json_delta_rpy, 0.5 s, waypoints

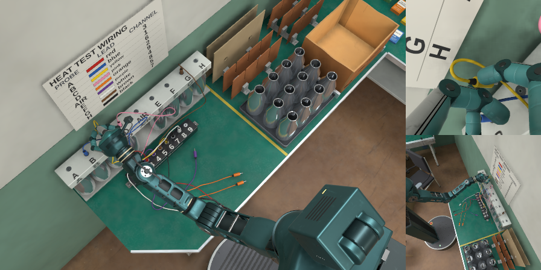R 790 -28 308, 92 -17 -35, -34 10 -94, 23, tips 0 29 104, 12 7 135, -14 8 138. Base. Camera 204 224 1505, 21 -33 -92, -84 -54 1

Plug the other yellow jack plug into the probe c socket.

{"arm": {"position": {"x": 0.1, "y": 0.2, "z": -13.0}, "grip": 0.06, "thumb": {"thumb_x": 0.0, "thumb_y": -0.1, "thumb_z": 0.0}, "index": {"index_x": -7.6, "index_y": -4.4, "index_z": -5.0}, "middle": {"middle_x": 12.3, "middle_y": -7.6, "middle_z": -9.8}}}
